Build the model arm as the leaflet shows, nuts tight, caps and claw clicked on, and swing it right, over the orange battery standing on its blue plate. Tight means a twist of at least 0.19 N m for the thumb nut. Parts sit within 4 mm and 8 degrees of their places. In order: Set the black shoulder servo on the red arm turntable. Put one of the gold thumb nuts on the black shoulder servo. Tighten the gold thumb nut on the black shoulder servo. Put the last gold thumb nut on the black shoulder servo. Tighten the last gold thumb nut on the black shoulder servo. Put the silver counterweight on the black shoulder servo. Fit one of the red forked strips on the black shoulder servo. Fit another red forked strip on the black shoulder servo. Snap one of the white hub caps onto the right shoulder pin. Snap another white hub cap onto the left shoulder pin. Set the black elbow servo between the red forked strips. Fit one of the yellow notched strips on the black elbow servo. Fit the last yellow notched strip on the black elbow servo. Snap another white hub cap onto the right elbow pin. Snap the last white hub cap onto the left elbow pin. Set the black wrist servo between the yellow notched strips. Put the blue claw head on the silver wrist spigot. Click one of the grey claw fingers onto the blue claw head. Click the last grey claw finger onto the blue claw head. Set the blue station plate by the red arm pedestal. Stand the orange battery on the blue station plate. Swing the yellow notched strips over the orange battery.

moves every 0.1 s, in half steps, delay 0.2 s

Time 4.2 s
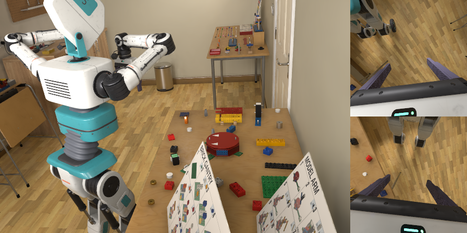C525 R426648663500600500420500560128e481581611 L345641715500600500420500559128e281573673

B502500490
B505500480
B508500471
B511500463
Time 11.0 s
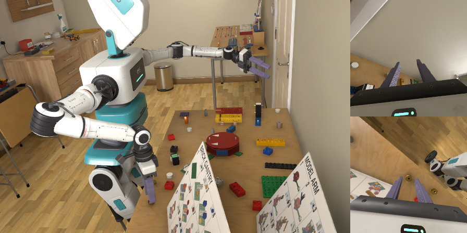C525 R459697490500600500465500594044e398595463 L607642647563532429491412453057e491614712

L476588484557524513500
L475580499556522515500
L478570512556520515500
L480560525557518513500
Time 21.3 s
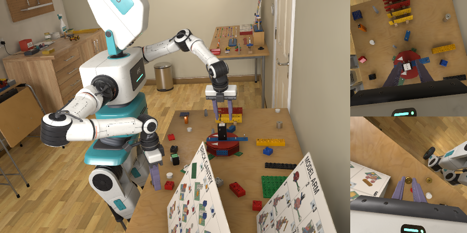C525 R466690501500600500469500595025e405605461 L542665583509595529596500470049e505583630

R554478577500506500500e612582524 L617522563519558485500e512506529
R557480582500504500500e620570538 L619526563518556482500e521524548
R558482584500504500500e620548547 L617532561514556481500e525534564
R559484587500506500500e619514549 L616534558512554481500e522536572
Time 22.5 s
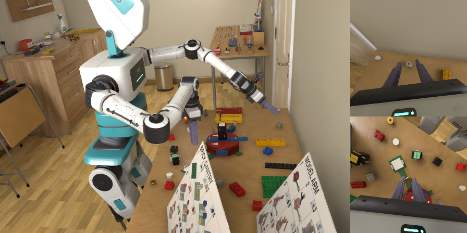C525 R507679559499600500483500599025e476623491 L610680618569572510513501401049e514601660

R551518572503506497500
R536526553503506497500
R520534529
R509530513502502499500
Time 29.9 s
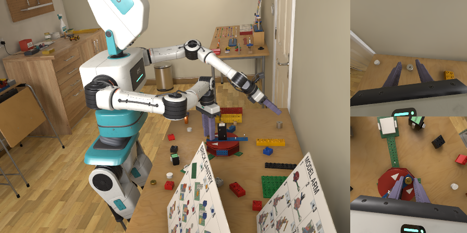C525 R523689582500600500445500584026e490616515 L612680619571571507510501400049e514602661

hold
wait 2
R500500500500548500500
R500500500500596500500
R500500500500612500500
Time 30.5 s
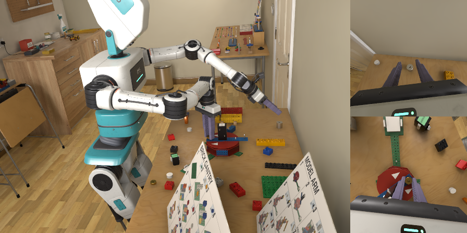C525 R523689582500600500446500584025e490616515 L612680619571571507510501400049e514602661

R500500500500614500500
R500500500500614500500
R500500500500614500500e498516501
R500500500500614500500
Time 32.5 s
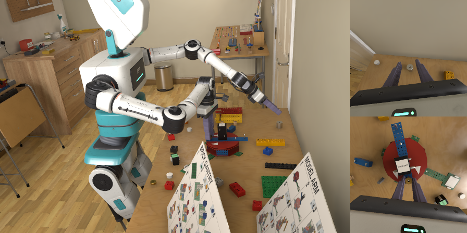C525 R523689582500600500440500420025e487630517 L612680619571571507510501400049e514602661

R500500500499606502500
R500500500500566500500
hold
hold
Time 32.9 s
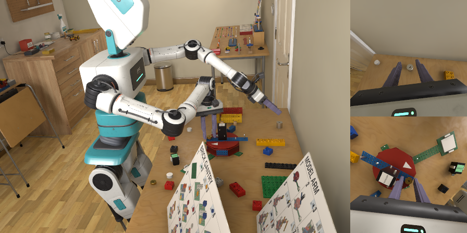C525 R523689582499600500401499487036e486634518 L612680619571571507510501400049e514602661

hold
hold
hold
R500500500500452500500
R500500500500404500500
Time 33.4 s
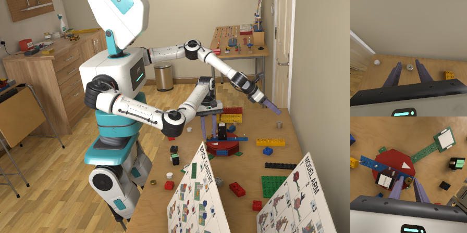C525 R523689582500600500400499490036e486635518 L612680619571571507510501400049e514602661

R500500500500388500500
R500500500500386500500
R500500500500386500500
R500500500502386501500
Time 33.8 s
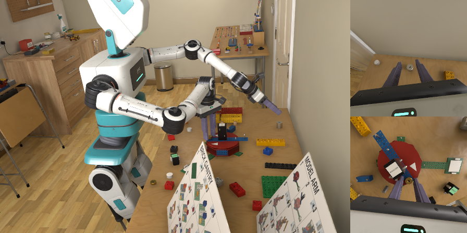C525 R523689582500600499429499429036e487631517 L612680619571571507510501400049e514602661

R500500500502386501500
R500500500500386500500
R500500500500386500500
R500500500500388500500
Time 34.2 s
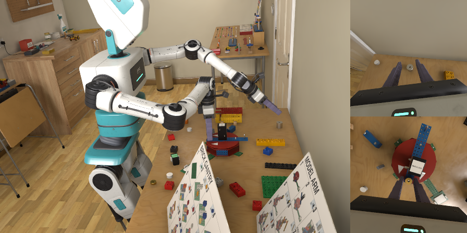C525 R523689582500600500509500400036e488627516 L612680619571571507510501400049e514602661

R500500500500388500500
R500500500502386501500
R500500500502386501500
R500500500500386500500
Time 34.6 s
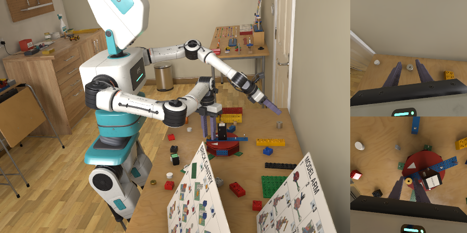C525 R523689582500600499582500443036e489624516 L612680619571571507510501400049e514602661

R500500500500386500500
R500500500500386500500
R500500500500386500500e500500500
R500500500500388500500
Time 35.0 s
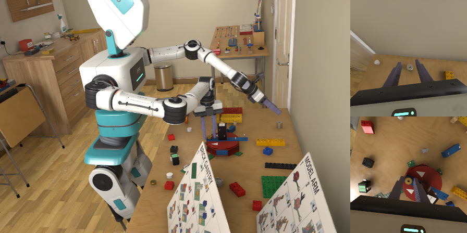C525 R523689582500600500596500527036e489621515 L612680619571571507510501400049e514602661

R500500500500388500500
R500500500500386500500
R500500500500386500500
R500498500499386502465
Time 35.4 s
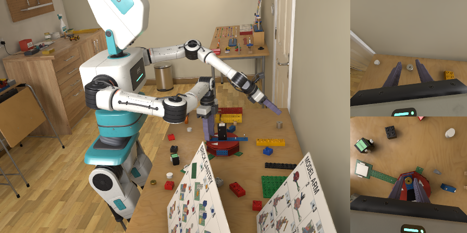C525 R523689582500600500542500591036e489620515 L612680619571571507510501400049e514602661

R500500500499386502500
R500500500500394500500
R500500500500436500500
R500500500500478500500
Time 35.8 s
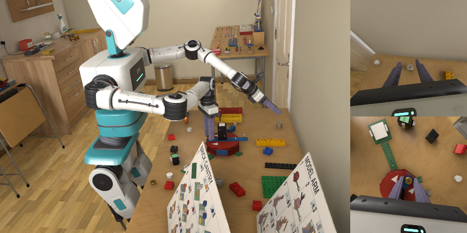C525 R523689582499600500458500591036e490617515 L612680619571571507510501400049e514602661

hold
hold
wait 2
R500500500500550500500
R500500500500598500500
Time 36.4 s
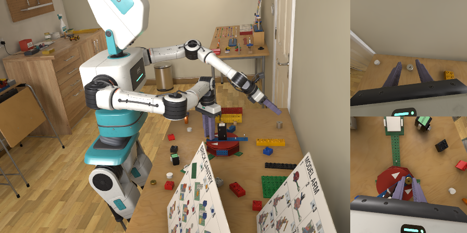C525 R523689582499600500441500581024e490617515 L612680619571571507510501400049e514602661

R500500500500612500500
R500500500500614500500
R500500500500614500500
R500500500498614499500
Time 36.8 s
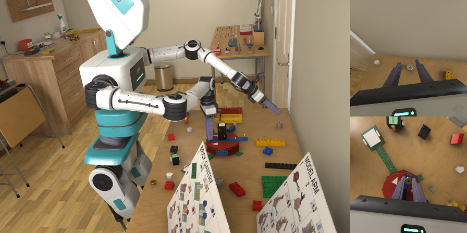C525 R523689582499600500496500600024e490618515 L612680619571571507510501400049e514602661

R500500500498614499500
R500500500500614500500
R500500500500614500500
R500500500500614500500
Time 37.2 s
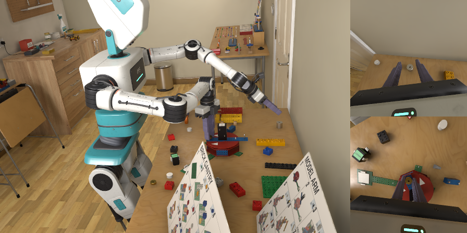C525 R523689582500600500574500567024e489620515 L612680619571571507510501400049e514602661

R500500500500614500500
R500500500500614500500
R500500500500614500500e497520503
R500500500500614500500
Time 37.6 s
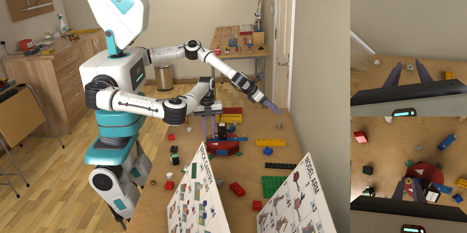C525 R523689582500600500599500486024e489622515 L612680619571571507510501400049e514602661

R500500500500614500500
R500500500499614502500
R500500500499614502500
R500500500500614500500
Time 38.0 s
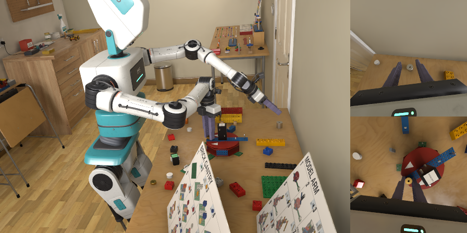C525 R523689582500600500553500415024e488626516 L612680619571571507510501400049e514602661

R500500500500614500500
R500500500498614499500
R500500500498614499500
R500500500500614500511
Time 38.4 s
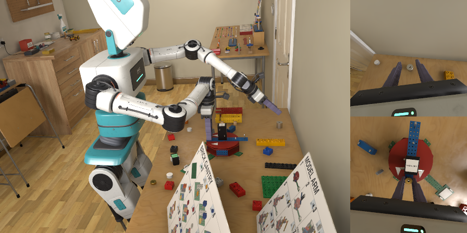C525 R523689582499600500468500405024e487629516 L612680619571571507510501400049e514602661

R500500500500614500500
R500500500500606500500
R500500500500566500500
R500500500499522502500
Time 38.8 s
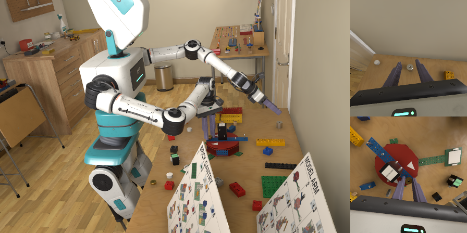C525 R523690582500600500407500464024e486633517 L612680619571571507510501400049e514602661

R500502500
hold
hold
hold
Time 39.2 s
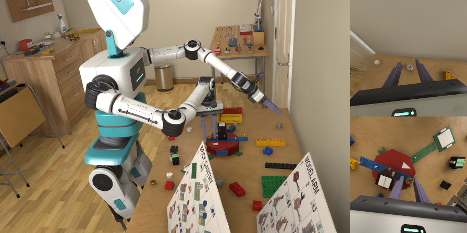C525 R523690582499600500400499492035e486634518 L612680619571571507510501400049e514602661

R500500500500452500500
R500500500500402500500
R500498500500386500500
R500498500500386500500
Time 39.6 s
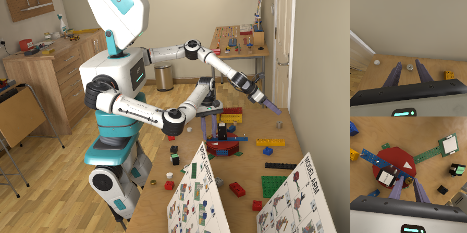C525 R523690582499600500406499467035e486633518 L612680619571571507510501400049e514602661

R500500500502386501500
R500500500502386501500
R501500498501386498500
R500500500502386501500
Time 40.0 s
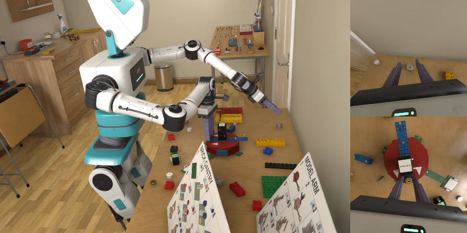C525 R523690582499600499465499406035e488629517 L612680619571571507510501400049e514602661

R498500499500386500500
R500498500500388500500
R500500500500388500500
R499500502502386501500
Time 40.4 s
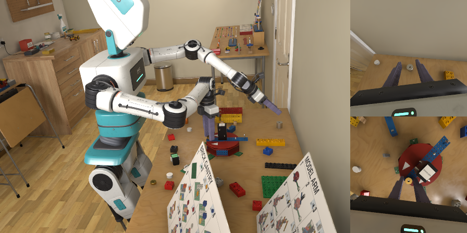C525 R523690582500600499550499413035e488625516 L612680619571571507510501400049e514602661

R498500499502386501500
R500498500500386500500
R500500500500386500500
R499500502500386500500
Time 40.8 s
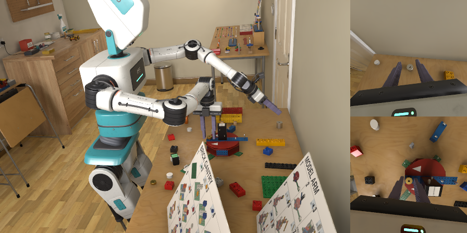C525 R523689582500600500598500482035e489622515 L612680619571571507510501400049e514602661

R500500500500386500500e500498500
R500500500500386500500
R500500500499386502500
R500500500499386502500
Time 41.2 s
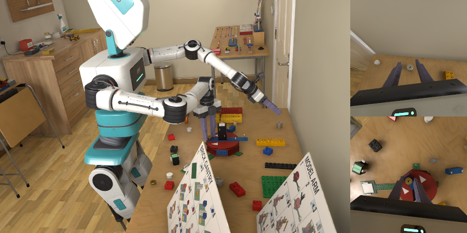C525 R523689582500600500576500564035e489620515 L612680619571571507510500400049e514602661

R500498500502386501500
R500500500502386501465
R500500500500386500500
R500500500500394500500
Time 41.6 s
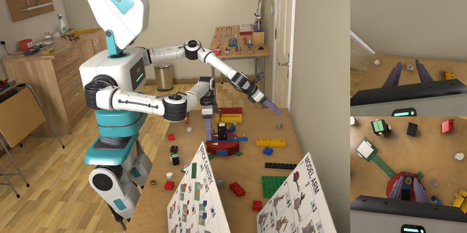C525 R523689582500600500499500600035e490618515 L612680619571571507510501400049e514602661

R500498500500434500500
hold
hold
R498500499500500500500
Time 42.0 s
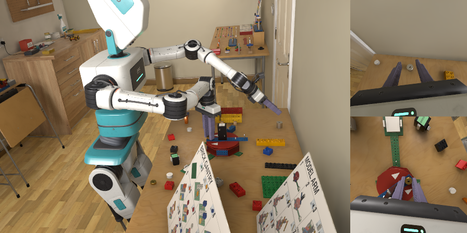C525 R523689582499600500441500581025e490616515 L612680619571571507510501400049e514602661

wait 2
R499500502500548500500
R499500502500598500500
R500500500500612500500
R500500500500612500500
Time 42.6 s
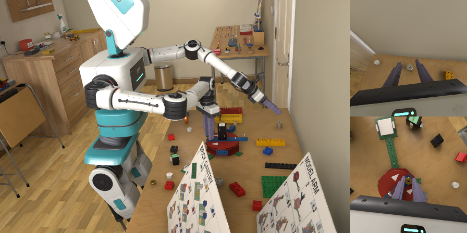C525 R523689582499600500464500593024e490617515 L612680619571571507510501400049e514602661

R500500500498614499500
R498500499498614499500
R498500499500614500500
R499500498499614502500
